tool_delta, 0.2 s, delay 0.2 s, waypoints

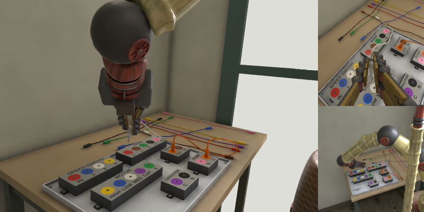R -60 166 528, -3 69 73, 100 -1 5, 10. Camera 316, 1 22 98, 100 -6 0

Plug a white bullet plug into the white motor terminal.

R467489513537508468490
